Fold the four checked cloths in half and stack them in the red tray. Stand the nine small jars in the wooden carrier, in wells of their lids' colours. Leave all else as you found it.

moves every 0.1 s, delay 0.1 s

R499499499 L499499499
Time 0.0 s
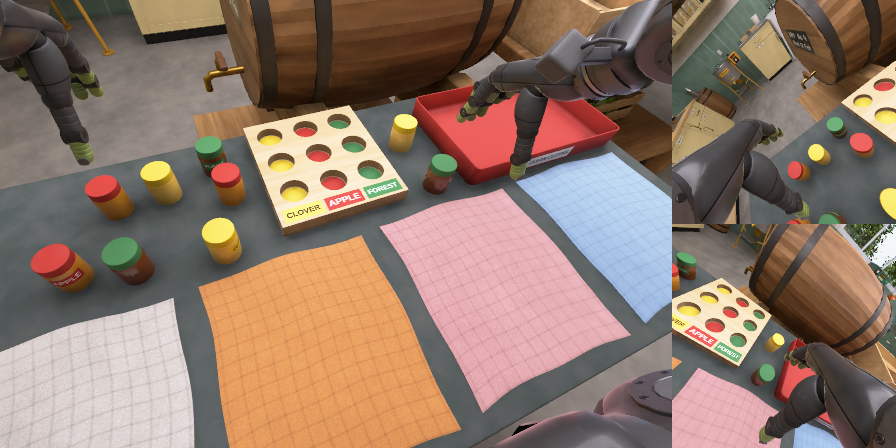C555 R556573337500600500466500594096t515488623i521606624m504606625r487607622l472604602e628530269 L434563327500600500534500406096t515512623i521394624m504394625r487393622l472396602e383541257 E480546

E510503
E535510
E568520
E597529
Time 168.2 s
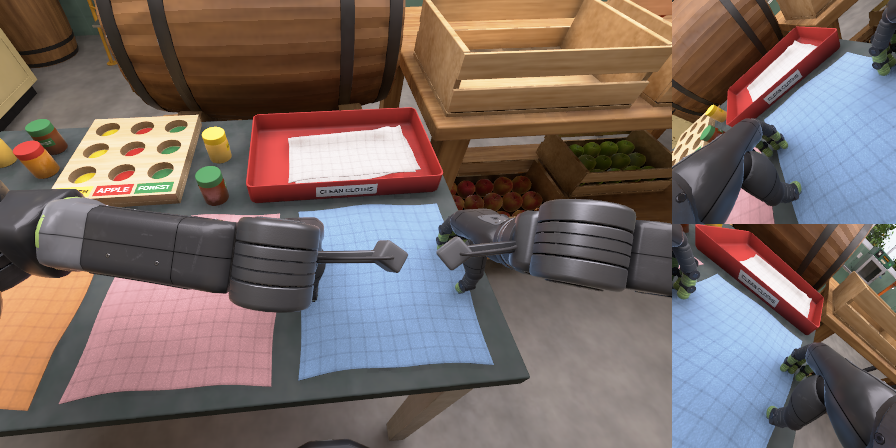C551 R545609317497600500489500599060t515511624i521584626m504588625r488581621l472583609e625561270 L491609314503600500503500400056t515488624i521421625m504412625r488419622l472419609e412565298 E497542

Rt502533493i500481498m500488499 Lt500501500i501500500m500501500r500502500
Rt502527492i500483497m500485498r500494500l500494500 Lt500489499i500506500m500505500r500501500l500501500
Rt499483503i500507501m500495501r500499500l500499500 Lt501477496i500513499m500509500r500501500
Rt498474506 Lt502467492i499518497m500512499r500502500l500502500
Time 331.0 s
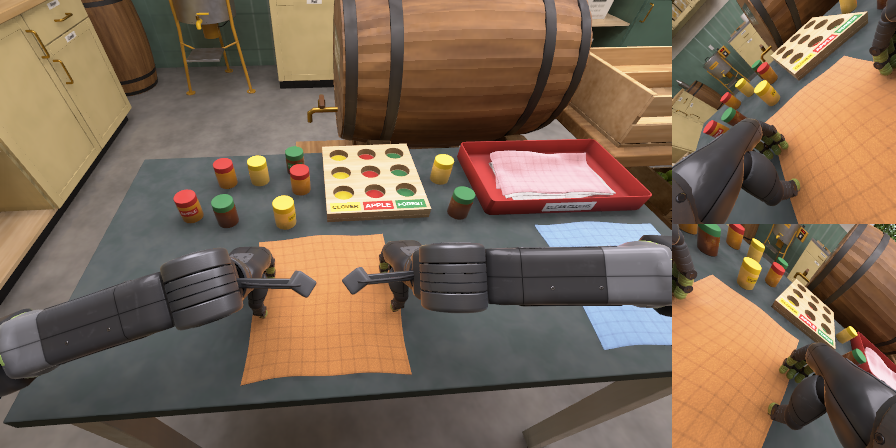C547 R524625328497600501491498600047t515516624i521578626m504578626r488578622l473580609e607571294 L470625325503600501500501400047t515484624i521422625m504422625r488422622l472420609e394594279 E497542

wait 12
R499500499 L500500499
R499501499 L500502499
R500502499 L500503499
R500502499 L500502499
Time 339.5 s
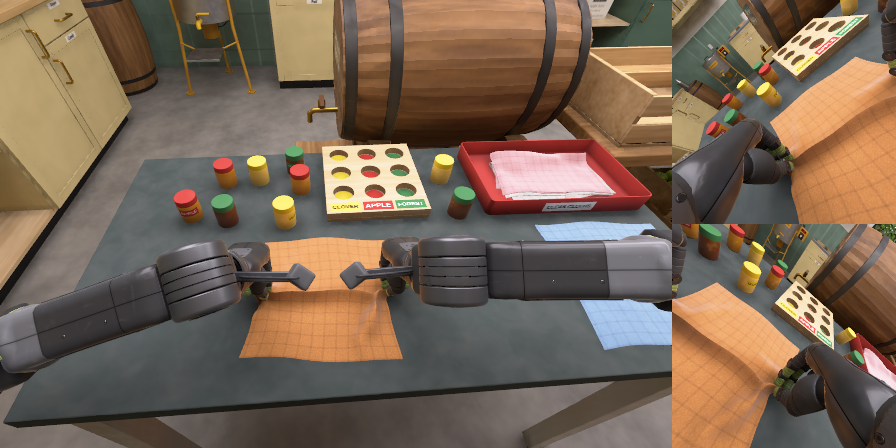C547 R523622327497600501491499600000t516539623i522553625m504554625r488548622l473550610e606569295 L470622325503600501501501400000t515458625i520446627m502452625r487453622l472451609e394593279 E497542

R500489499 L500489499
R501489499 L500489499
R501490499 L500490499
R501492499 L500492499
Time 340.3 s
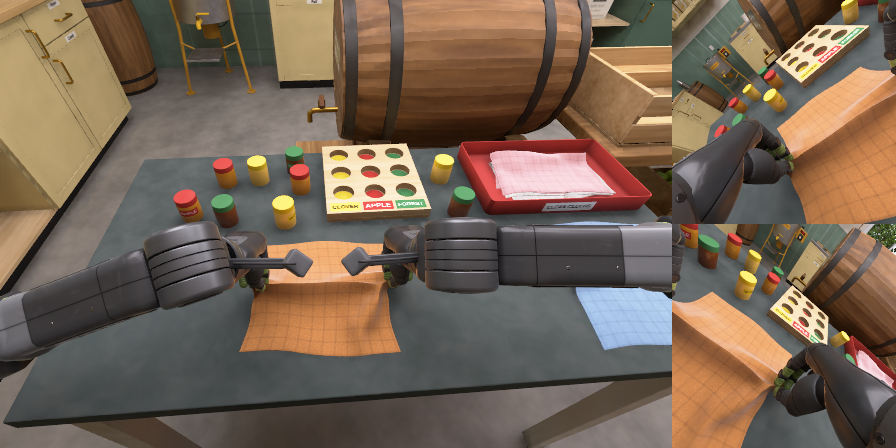C547 R524616327497600501491499600000t516539623i522553625m504554625r488548622l473550610e606566295 L469616325503600501501501400000t515458625i520446627m502452625r487453622l472451609e394591281 E497542

hold
hold
R500496499 L500496499
R500493500 L500493499
R500489500 L499490500
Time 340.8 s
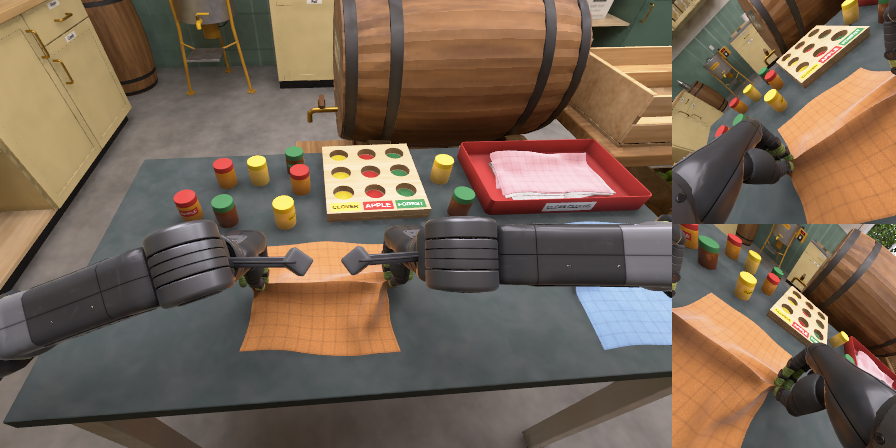C547 R524615327497600501491499600000t516539623i522553625m504554625r488548622l473550610e606566295 L469615325503600500501500400000t515458625i520446627m502452625r487453622l472451609e394591282 E497542

R500488500 L499488500
R501484500 L499484500
R501481500 L499481500
R501480500 L499480501
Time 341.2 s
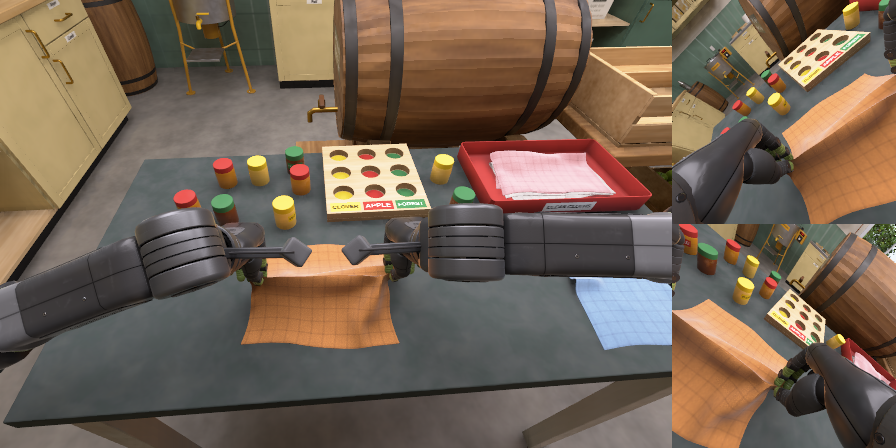C547 R524610328497600501491499600000t516539623i522553625m504554625r488548622l473550610e607562296 L469610325503600501501501400000t515458625i520446627m502452625r487453622l472451609e395588284 E497542

R501480500i498483492 L499480501
R501480501 L499480502e501487508
R501480502 L499480502e498481508
R501480503 L499480502e496476508
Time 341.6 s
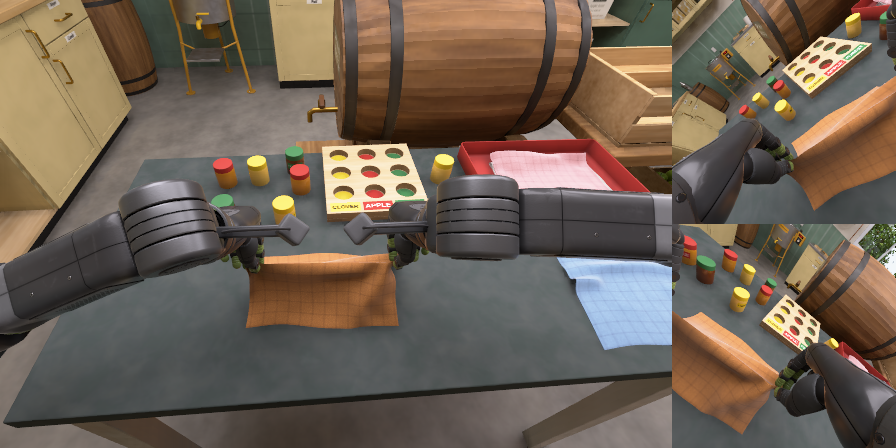C547 R524602328497600501491499600000t515539623i519553625m504554625r488548622l473550610e607558296 L469602326503600501500501400000t515458625i521446627m502452625r487453622l472451609e395583287 E497542

R501480503 L498480502e495473507
R501480503 L498480503e495473506
R500480504 L498480503e498478505
R500480504 L498480504e498478504
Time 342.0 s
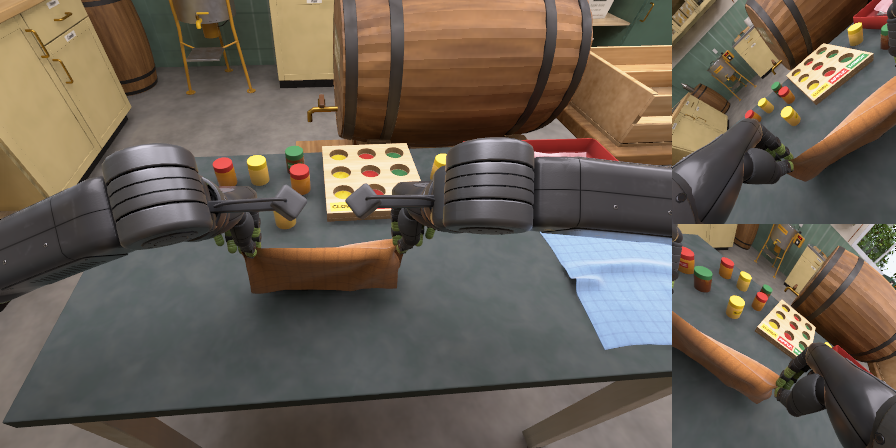C547 R524594330497600501491499600000t515539623i518553625m504554625r488548622l473550610e606554296 L469594327503600501500501400000t515457625i521445627m502452625r487453622l472451609e394573290 E497542

R501481504 L498480504t504466483e498477503
R501482504 L498482504e497481502
R501484504 L499484503
R501487503 L498487503
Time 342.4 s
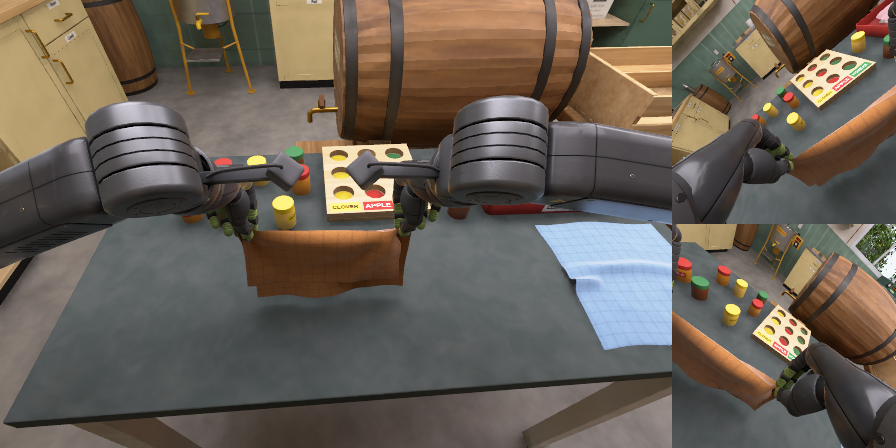C547 R524588332497600501491499600000t515539623i518553625m504554625r488548622l473550610e606552297 L469588329503600501500501400000t515457625i521445627m502452625r487453622l472451609e394566291 E497542

R501489503 L498489502
R501492502 L499492501e500492501
R501494501 L499494500e499491500
Le498493499
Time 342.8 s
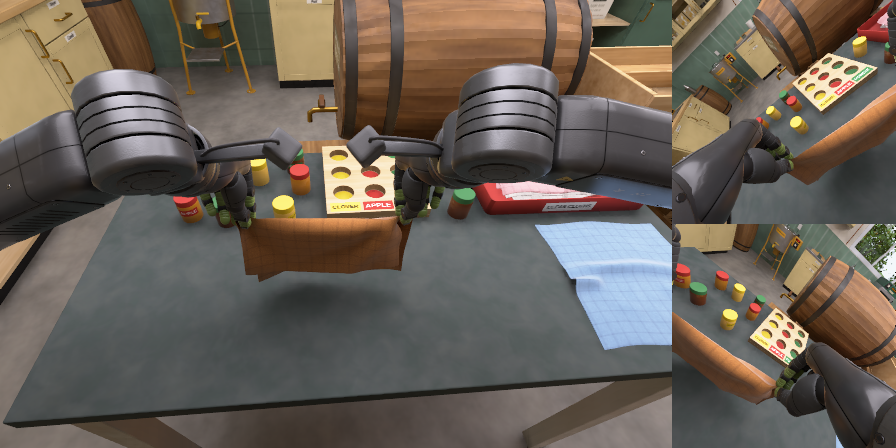C547 R524583333497600501491499600000t515539623i518553625m504554625r488548622l473550610e605550297 L468583330503600501500501400000t516456625i521445627m502452625r487453622l472451609e394563292 E497542

L498498500
hold
hold
hold
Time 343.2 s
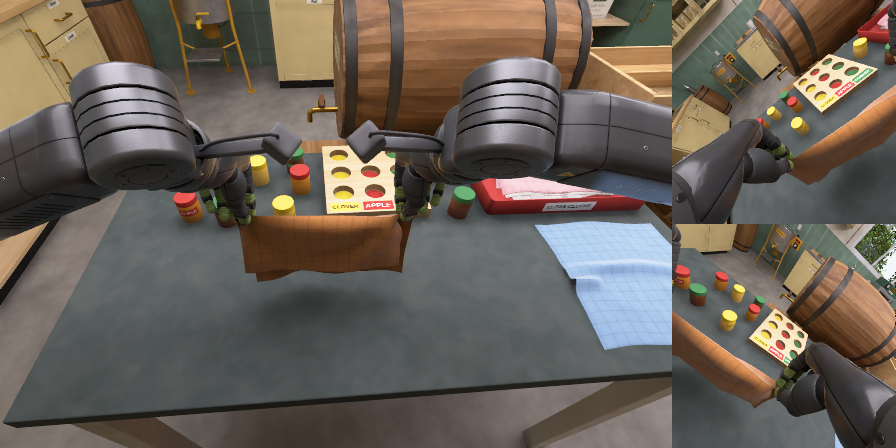C547 R524583333497600501491499600000t515539623i518553625m504554625r488548622l473550610e605549297 L468583330503600501500501400000t516456625i521445627m502452626r487453622l472451609e394561292 E497542

hold
hold
hold
hold
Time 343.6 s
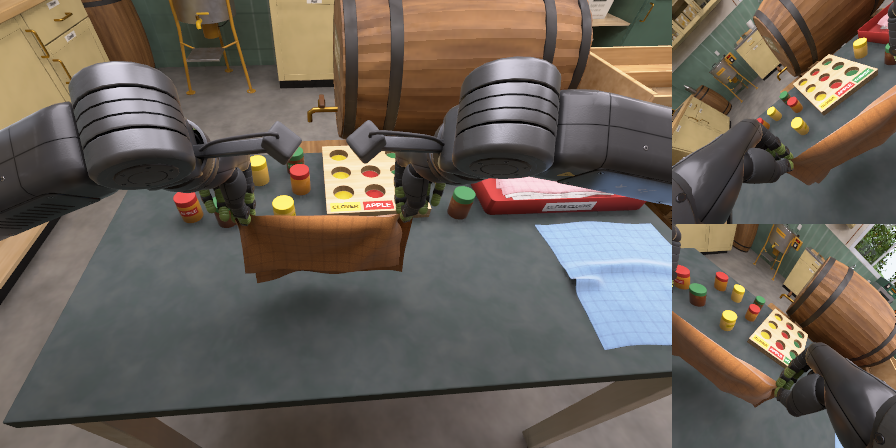C547 R524583333497600501491499600000t515539623i518553625m504554625r488548622l473550610e605549297 L468583330503600501500501400000t516456625i521445627m502452626r487453622l472451609e394561292 E497542

hold
hold
hold
hold
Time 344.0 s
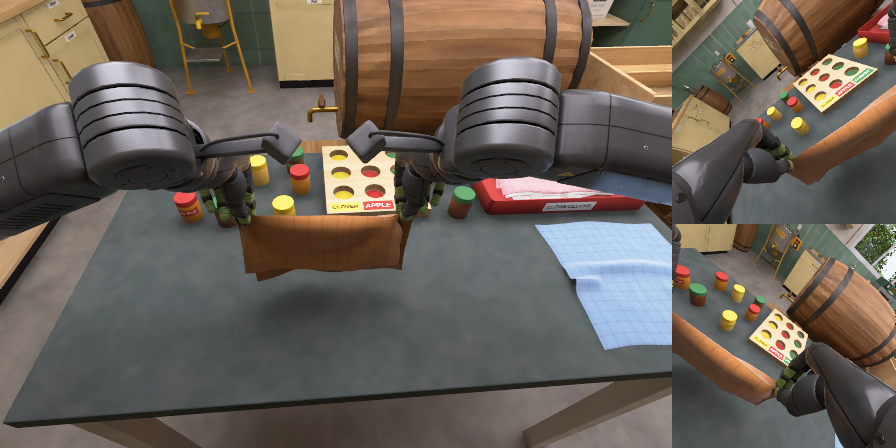C547 R524583333497600501491499600000t515539623i518553625m504554625r488548622l473550610e605549297 L468583330503600501500501400000t516456625i521445627m502452626r487453622l472451609e394561292 E497542

hold
hold
hold
hold
B500496500
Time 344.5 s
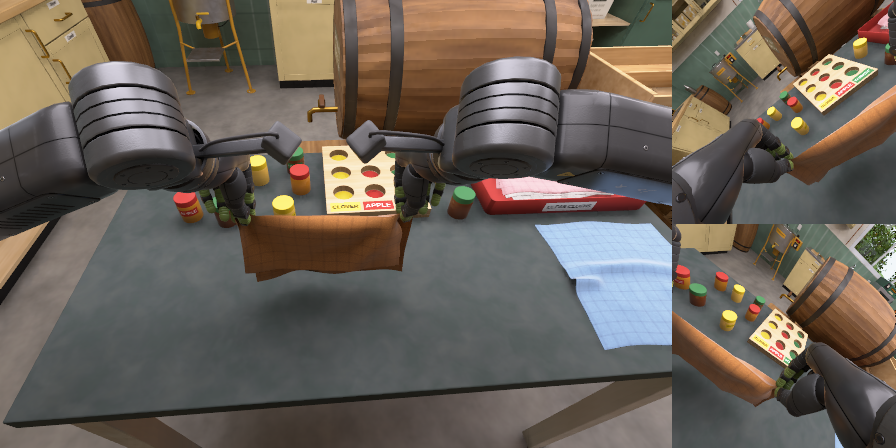C547 R524583333497600501491499600000t515539623i518553625m504554625r488548622l473550610e605549297 L468583330503600501500501400000t516456625i521445627m502452626r487453622l472451609e394561292 E497542

B501489500
B501480500
B502472500
B502465500
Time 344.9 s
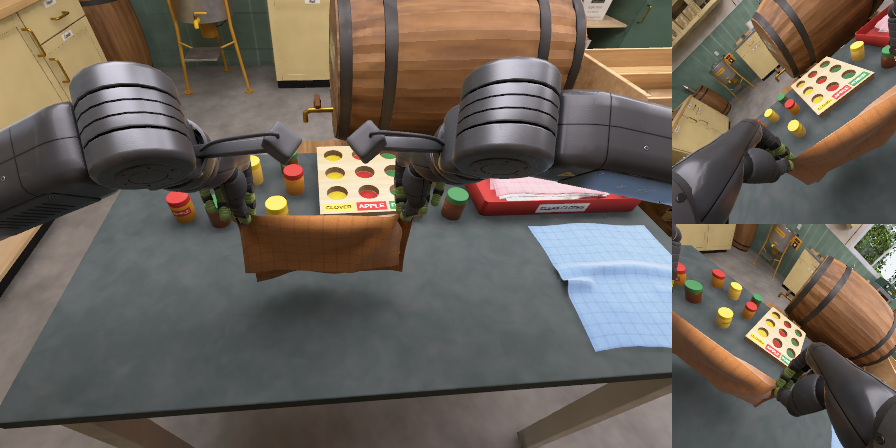C547 R525583333497600501491499600000t515539623i518553625m504554625r488548622l473550610e607549297 L469583331503600501500501400000t516456625i521445627m502452626r487453622l472451609e395561292 E497542

B502458499
B503452499
B503448500
B503443500
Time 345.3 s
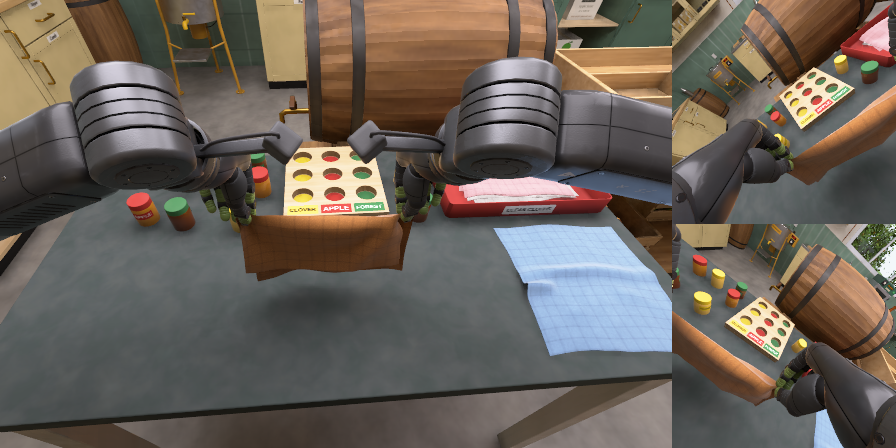C547 R524583333497600501491499600000t515539623i518553625m504554625r488548622l473550610e603549297 L469583331503600501500501400000t516456625i521445627m502452626r487453622l472451609e391561292 E497542

B504439500
B504437499
B504435499
B504434500
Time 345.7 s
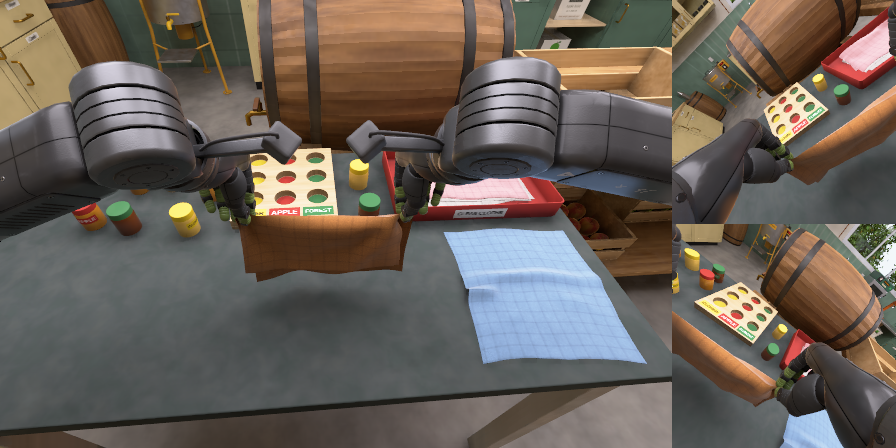C547 R524583333497600501491499600000t515539623i518553625m504554625r488548622l473550610e602549297 L468583330503600501500501400000t516456625i521445627m502452626r487453622l472451609e390561291 E497542

B504435500
B503436499
B503439499
B504441500
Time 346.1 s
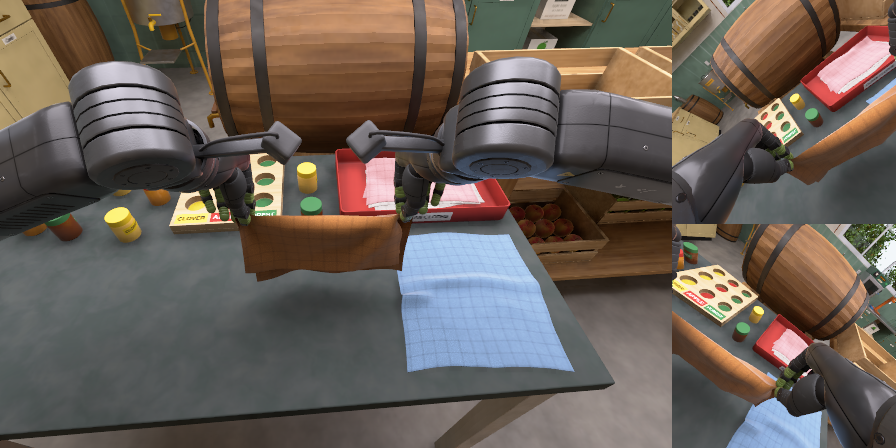C547 R524583333497600501491499600000t515539623i518553625m504554625r488548622l473550610e601549297 L468583330503600501500500400000t516456625i521445627m502452626r487453622l472451609e390561291 E497542

B504445500
R501500500 B503452500
B502457500
B502464500
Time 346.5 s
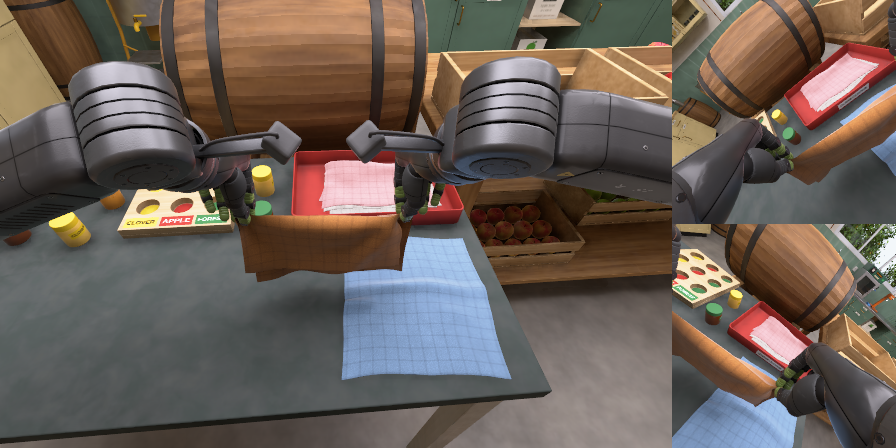C547 R524583333497600501491499600000t515539623i518553625m504554625r488548622l473550610e602549297 L468583330503600501500500400000t516456625i521445627m502452626r487453622l472451609e390561291 E497542

B502471499
B501478499
B500487500
B500494500
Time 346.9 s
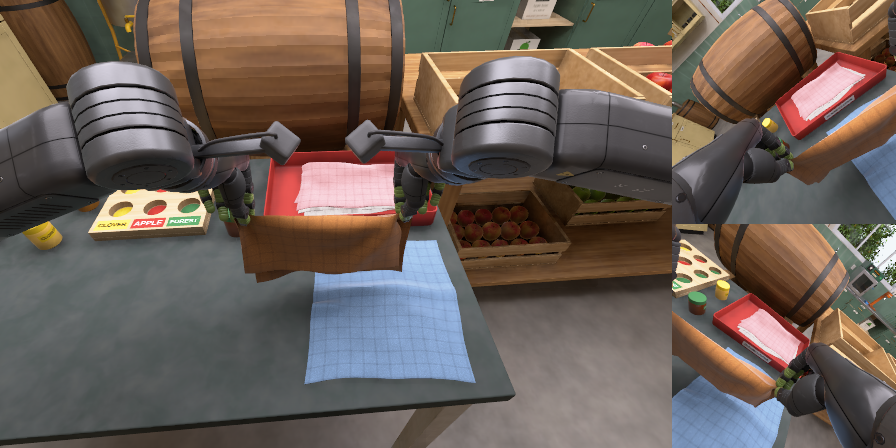C547 R523583333497600501491499600000t515539623i518553625m504554625r488548622l473550610e603549297 L468583330503600501500501400000t516456625i521445627m502452626r487453622l472451609e392561291 E497542

hold
hold
hold
hold
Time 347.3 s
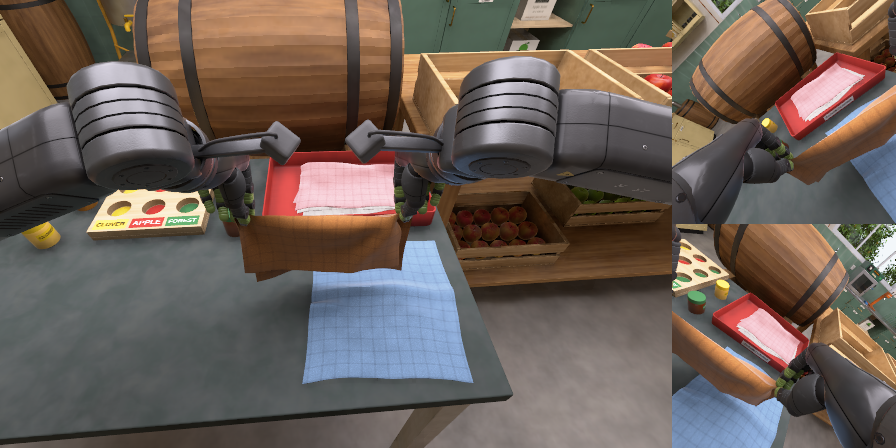C547 R524583333497600501491499600000t515539623i518553625m504554625r488548622l473550610e605549297 L468583330503600501500501400000t516456625i521445627m502452626r487453622l472451609e394561291 E497542

R501499499500500500500 L501499499
hold
hold
hold
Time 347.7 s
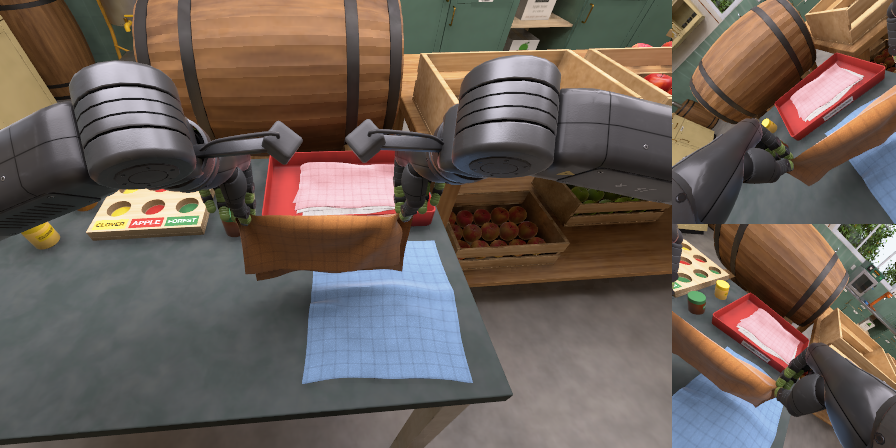C547 R524582333497600501491499600000t515539623i518553625m504554625r488548622l473550610e605549297 L468583330503600501501501400000t516456625i521445627m502452626r487453622l472451609e394561292 E497542

hold
hold
hold
hold
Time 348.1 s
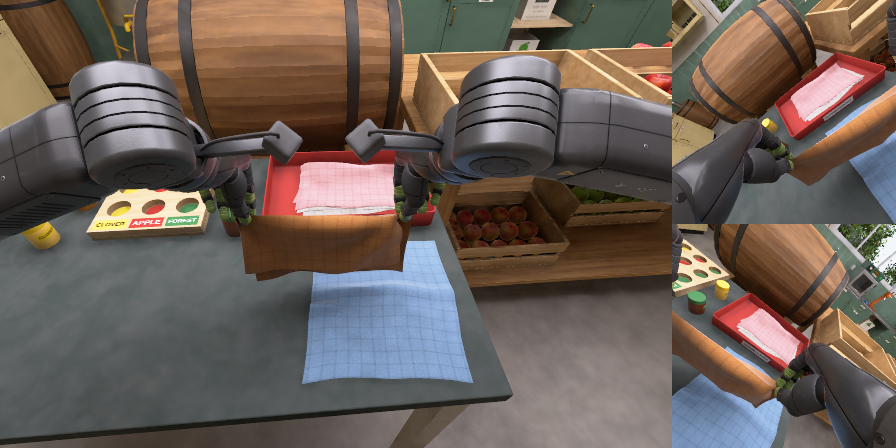C547 R524582333497600501491499600000t515539623i518553625m504554625r488548622l473550610e605549297 L468583330503600501501501400000t516456625i521445627m502452626r487453622l472451609e394561292 E497542

hold
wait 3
R502499502 L501499502
R504498505 L502498505
R506497509 L505497508
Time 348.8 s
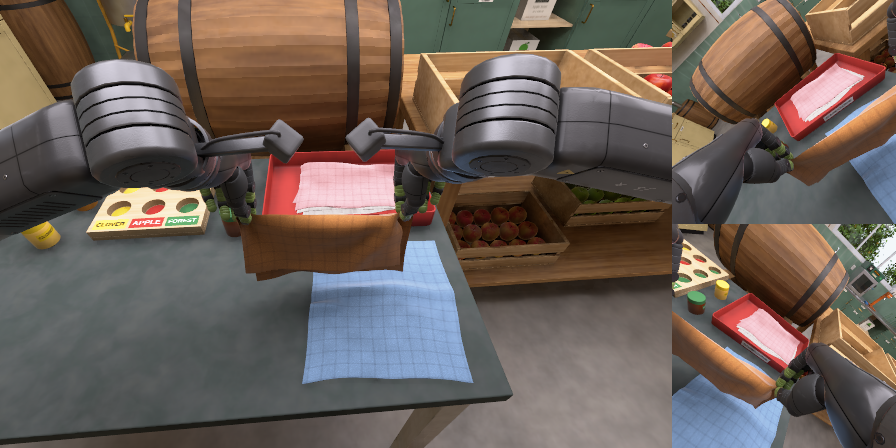C547 R524582334497600501490499600000t515539623i518553625m504554625r488548622l473550610e605549297 L469582331503600501500501400000t516456625i521445627m502452626r487453622l472451609e394561292 E497542

R508496512 L506496511
R510495516500499500500 L508494515500499500500
R511494519 L510493518
R512494520 L511493519
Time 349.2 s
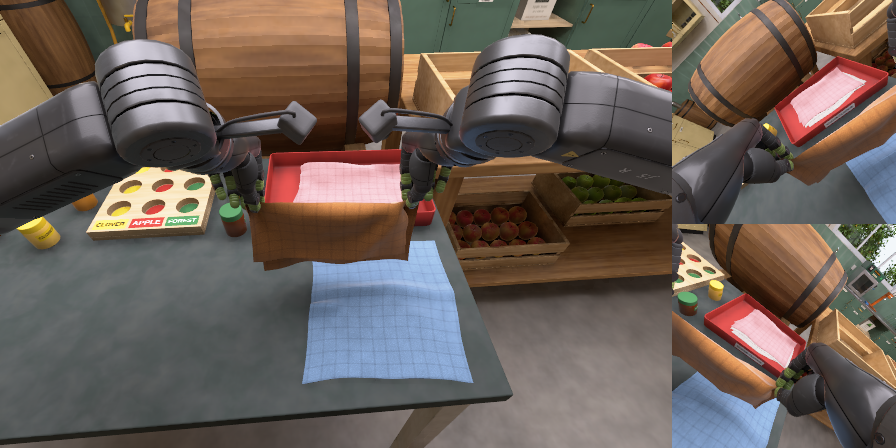C547 R528580340497600500490500599000t515539623i518553625m504554625r488548622l473550610e607549296 L472580337503600500501500400000t516456625i521445627m502452626r487453622l472451609e399560295 E497542

R512494520 L511494519
R512494520 L511494519500499500500
R511494520500499499500 L510494520
R510495521 L509494520
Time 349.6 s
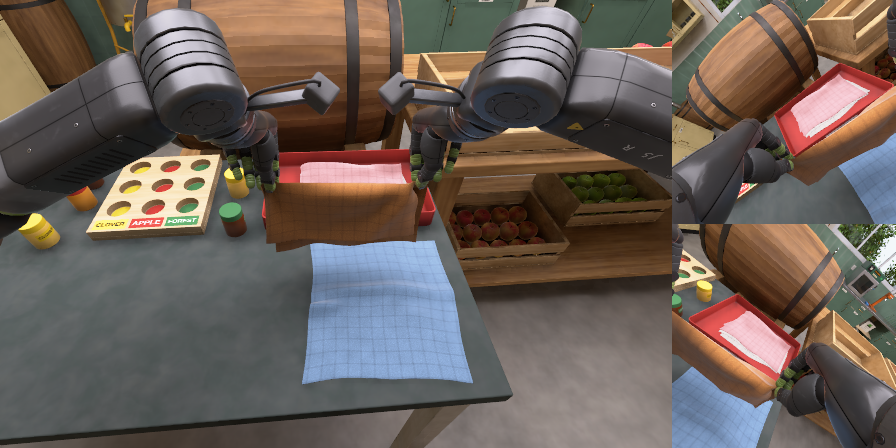C547 R532578348497600500489500599000t515539623i518553625m504554625r488548622l473550610e608549295 L477578345503600500502500400000t516456625i521445627m502452626r487453622l472451609e405558299 E497542

R508495522 L507495521
R505496523500500500500 L504497522
R503497523 L501498523
R501499523 L499498523
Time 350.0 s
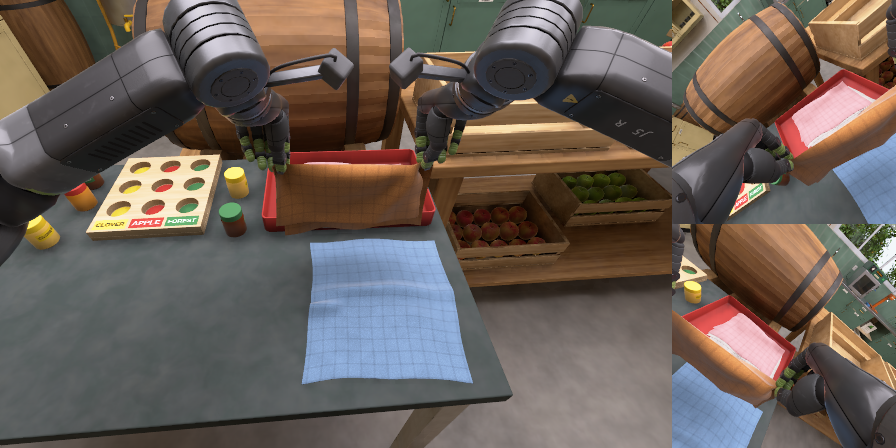C547 R534577356497600499488500599000t515539623i518553625m504554625r488548622l473550610e606549296 L479577353503600499502499400000t516456625i521445627m502452626r487453622l472451609e409557301 E497542

R500499523 L498498523
R499499524 L498499523e507495503
R499499524 L498499524
R500500524 L498499524
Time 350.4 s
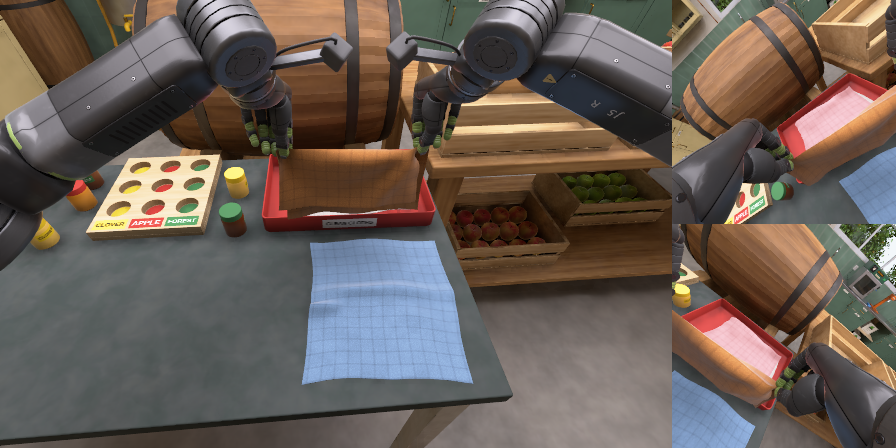C547 R534577367497600499488501599000t515539623i518553625m504554625r488548622l473550610e601549299 L479577364503600499502499400000t516456625i521445627m502452626r487453622l472451609e413556303 E497542

R500501523 L498501523
R500506520 L498506520
R499511517 L498512516
R500516510 L498516509
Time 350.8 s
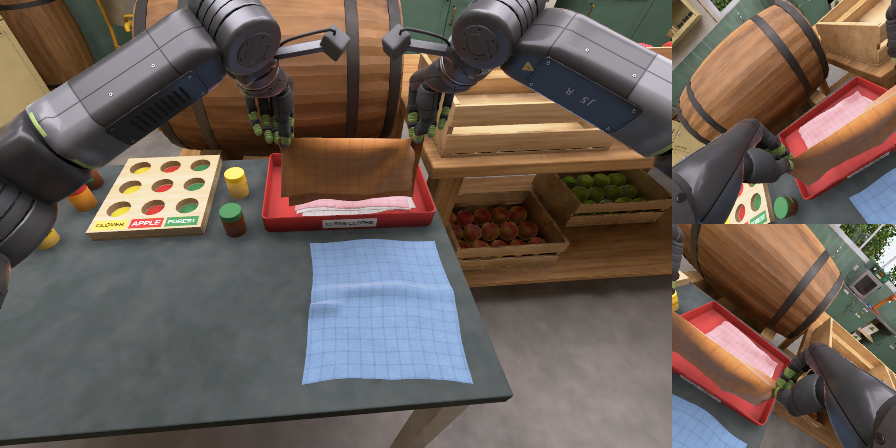C547 R534579376497600499488501599000t515539623i518553625m504554625r488548622l473550610e597550302 L479579372503600500502499400000t516456625i521445627m502452626r487453622l472451609e416556304 E497542

R500517504 L498518503
R500517500 L498517500
R500515499 L499515499
R500513499 L499513499
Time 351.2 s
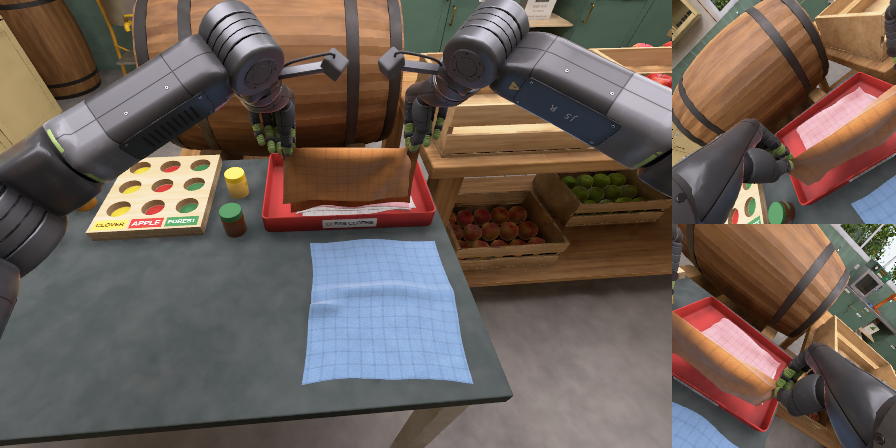C547 R534585377497600499488500599000t515539623i518553625m504554625r488548622l473550610e597552302 L479585373503600500502500400000t516456625i521445627m502452626r487453622l472451609e416559304 E497542

R500511499 L499510499
R500507499 L499507499
R500504499 L499505499
R500502499
